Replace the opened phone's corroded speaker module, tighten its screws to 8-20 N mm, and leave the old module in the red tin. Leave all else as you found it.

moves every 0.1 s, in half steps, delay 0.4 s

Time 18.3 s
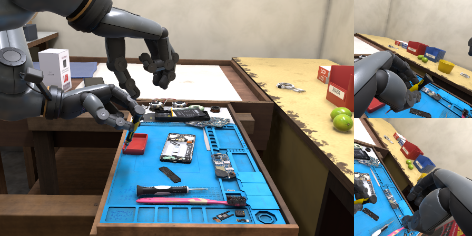C521 R490532382518598511578479559031t517523624i526571625m506571624r487540566e420507284 L482555399586545475460527413010t517463622i525437624m506438624r486457556e393487444

R487510548495492509500 L501506507481480476500e503524459
R492516529 L501504504480480478500
R496522514500498503500 L502504506479480476500
R498522504 L502504509481482479500
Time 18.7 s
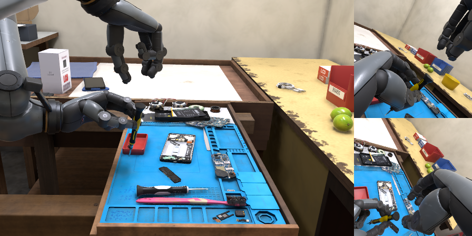C521 R484532400506600505574492567031t517523624i526571625m506571624r487540566e431510300 L483556402595525482477519405009t518463622i525436624m506438624r486457556e395493438

R500514500 L501502504490490487500
L500500503
hold
hold
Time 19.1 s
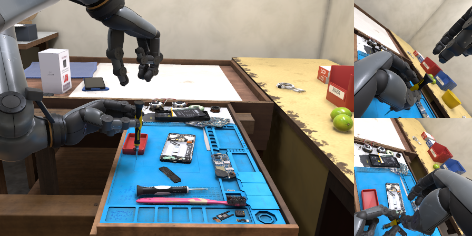C521 R483536404503600503572496569031t517523624i526571625m506571624r487540566e432512304 L483556403600507494493507400009t518463622i525437624m506438624r486457556e395501432

R503512500
R506524498
R508532497
R506532498
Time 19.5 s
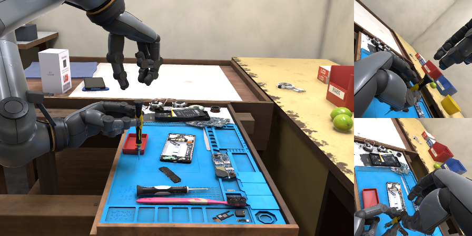C521 R483537404503600503572495569031t517523624i526571625m506571624r487540566e432512304 L483556404600505495495506400009t518463622i525437624m506438624r486457556e395502432

R504534499
R503532500e495504494
R500530500e495504494
R500526500
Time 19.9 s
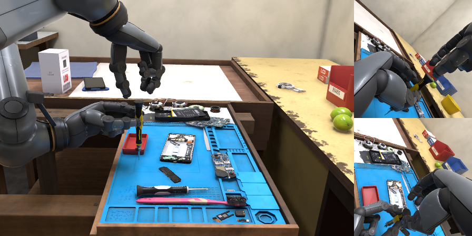C521 R485543404503600503572495569031t517523624i526571625m506571624r487540566e431515303 L483556404600505495494506400009t518463622i525437624m506438624r486457556e395502432

R500516500
R500504500
hold
Rt500503500i500497500m500497500
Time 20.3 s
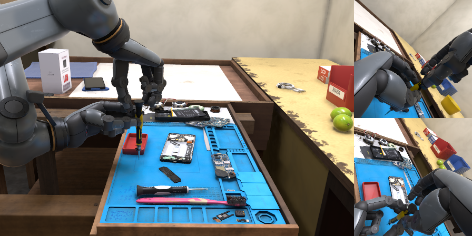C521 R485550404503600503572495569031t517523624i526571625m506571624r487540566e431517303 L483556404600505495494506400009t518463622i525437624m506438624r486457556e395501431

Rt500506500i500495500m500495500
hold
Rt500505500i500495500m500495500
Rt500504500i500495500m500495500
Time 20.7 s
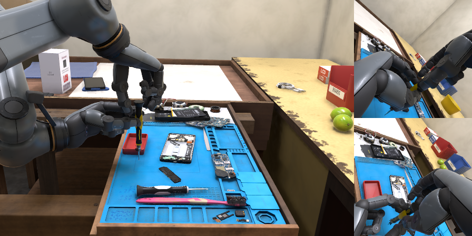C521 R485550404503600504572495569031t517523624i526570625m506570624r487540566e431517303 L483556404600505495494506400009t518463622i525437624m506438624r486457556e395501431

Rt500504500i500495500m500495500
Rt500504500i499495500m500495500
Rt500504500i499495500m500495500
Rt500500499i499494500m500495500
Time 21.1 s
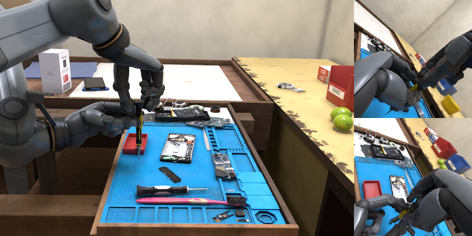C521 R485550404503600503572495569018t517530624i525564625m506564625r487540566e431517303 L483556404600505495494506400009t518463622i525437624m506438624r486457556e395501431

Rt500499500i499494500m500495500
Ri499494500m500495500
Rt500501500i500498499m500499500
Rt501514496i500494497m500496497r500500499
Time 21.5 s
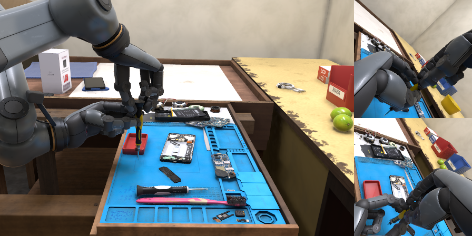C521 R485550404503600503572495569009t517533624i524558625m506558625r487540566e431517303 L483556404600505495494506400009t518463622i525437624m506438624r486457556e395501431

Rt502522493i499491496m500493496r500500497
Rt502520493m500492495
Rt503521492i499489495m500490495r500500497
Rt503524490i499486494m500488493r500500497
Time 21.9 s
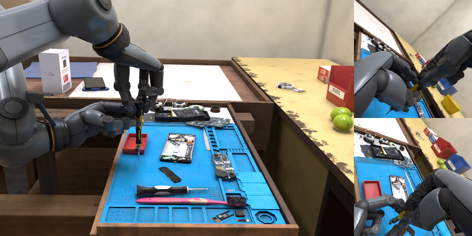C521 R485550404503600504572495569007t517532624i524555625m506555625r487540566e431517303 L483556404600505495494506400009t518463622i525437624m506438624r486457556e395501431

Rt504527488i499485493m500486492
Rt503525489i499487494m500487493r500500497 Lt499490496i500505499m500505498
Rr500500497 Lt499491497i500504499m500504499
Lt499492497
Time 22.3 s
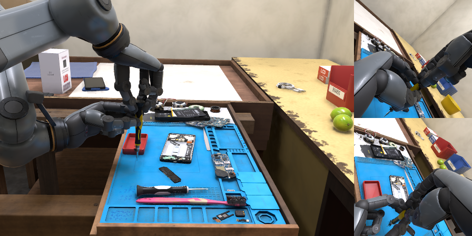C521 R485550404503600504573495569003t517535623i524554624m506555624r487540563e430517303 L483556404600505495495506400009t518463622i525437624m506438624r486457556e395501431

Rt503522491i499489495m500489494r500501497 Lt500494498i500504499m500504499
Rt502517494i499491497m500491496 Lt500498499i500501499m500502499
Rt502514495i499493497m500493496 Lt500501500i500499500m500500499
Rt501512496i499493498m500494497r500501499 Lt500501500i500499500m500499500
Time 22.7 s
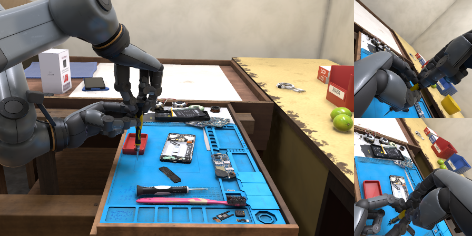C521 R485550404503600504573495569002t517536623i524554624m506555624r487540559e430517303 L483556404600505495494506400010t518463622i525436625m506438624r486457556e395501431

Rt501510497i500494498 Lt500502500i500498500m500498500
Rt501509497i500495498m500494497r500501499 Lt500502500i500497500m500497500
Rt501509497m500495497 Lt500508500i501494500m500494500r500501502
Rt501508498m500495498 Lt499514501i501487500m500489500r500501505
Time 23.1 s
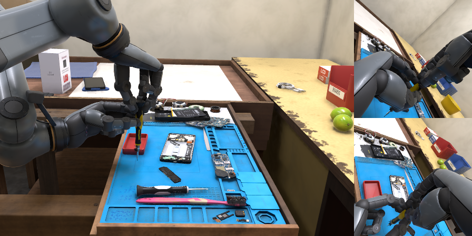C521 R485550404503600504572495569003t517535623i524555624m506556624r487542557e431517303 L483556404600505495494506400012t518465622i525435625m506437624r486457556e395501431

Ri500496499 Lt499514501i501485500r500501505
Rt501508498m500496498 Lt499510501r500501505
Ri500497499 Li500499500r500501505
Lt500503500i500504500r500501505
